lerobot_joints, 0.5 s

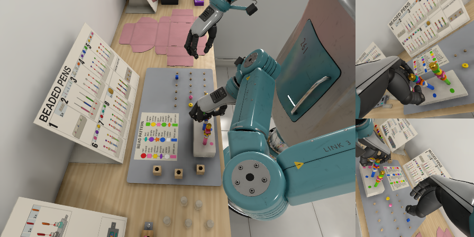R joints 96 60 -100 141 52 -62 60, 382 -155 229, 0 0 -100, 87 50 0, 27, tips 15 26 124, 23 68 126, 6 68 125. L joints 68 18 -94 125 28 -114 116, 360 50 135, 0 0 -100, -95 -30 0, 18, tips 17 -24 106, 17 -70 107, 6 -44 74. Torso joints 359. Base. Camera 438 398 660, 2 -55 -84, -100 -3 -1
{"right_j1.pos": 95.9, "right_j2.pos": 60.3, "right_j3.pos": -99.6, "right_j4.pos": 140.5, "right_j5.pos": 51.9, "right_j6.pos": -62.4, "right_j7.pos": 60.2, "right_grip.pos": 29, "right_thumb_x.pos": 15.0, "right_thumb_y.pos": 25.6, "right_thumb_z.pos": 124.1, "right_index_x.pos": 23.4, "right_index_y.pos": 67.9, "right_index_z.pos": 125.6, "right_middle_x.pos": 6.2, "right_middle_y.pos": 68.1, "right_middle_z.pos": 125.0, "left_j1.pos": 67.7, "left_j2.pos": 18.1, "left_j3.pos": -94.2, "left_j4.pos": 125.4, "left_j5.pos": 28.5, "left_j6.pos": -113.9, "left_j7.pos": 116.0, "left_grip.pos": 19, "left_thumb_x.pos": 16.8, "left_thumb_y.pos": -23.9, "left_thumb_z.pos": 106.3, "left_index_x.pos": 17.2, "left_index_y.pos": -69.9, "left_index_z.pos": 107.5, "left_middle_x.pos": 6.5, "left_middle_y.pos": -43.8, "left_middle_z.pos": 73.8, "t1.pos": 358.9, "forward.pos": 0.0, "left.pos": 0.0, "turn_left.pos": 0.0}

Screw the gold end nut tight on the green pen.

{"right_j1.pos": 94.9, "right_j2.pos": 70.9, "right_j3.pos": -102.0, "right_j4.pos": 138.2, "right_j5.pos": 53.9, "right_j6.pos": -54.4, "right_j7.pos": 48.6, "right_grip.pos": 29, "right_thumb_x.pos": 14.8, "right_thumb_y.pos": 25.3, "right_thumb_z.pos": 124.2, "right_index_x.pos": 23.3, "right_index_y.pos": 67.9, "right_index_z.pos": 125.6, "right_middle_x.pos": 6.2, "right_middle_y.pos": 68.3, "right_middle_z.pos": 125.1, "left_j1.pos": 83.4, "left_j2.pos": 16.5, "left_j3.pos": -95.5, "left_j4.pos": 130.2, "left_j5.pos": 43.5, "left_j6.pos": -109.8, "left_j7.pos": 117.7, "left_grip.pos": 19, "left_thumb_x.pos": 16.8, "left_thumb_y.pos": -24.0, "left_thumb_z.pos": 106.3, "left_index_x.pos": 17.1, "left_index_y.pos": -70.5, "left_index_z.pos": 107.2, "left_middle_x.pos": 6.5, "left_middle_y.pos": -43.9, "left_middle_z.pos": 73.9, "t1.pos": 358.4, "forward.pos": 0.0, "left.pos": 0.0, "turn_left.pos": 0.0}
